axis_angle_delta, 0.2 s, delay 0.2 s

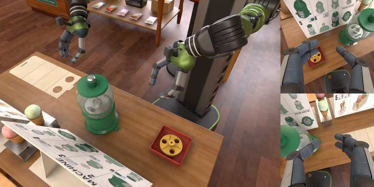R 667 -187 1046, 59 8 -80, 13 -99 0, 37, tips 0 -28 145, 12 26 146, -12 27 146. L 556 177 1073, 60 -12 -79, -19 -98 0, 44, tips 0 31 145, 12 -30 147, -12 -30 147. Base. Camera 873 438 1502, -45 -49 -75, -74 67 0

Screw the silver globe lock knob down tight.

right position: 0.1 -0.4 -0.3; rotation: -0.07 -0.63 0.77 1.8; gripper: 3.7; thumb: 0.0 0.0 0.0; index: 0.0 0.0 0.0; middle: 0.0 0.0 0.0
left position: 0.0 0.0 0.0; gripper: 4.4; thumb: 0.0 0.0 0.0; index: 0.0 0.0 0.0; middle: 0.0 0.0 0.0
base: 0.0 0.0 0.0
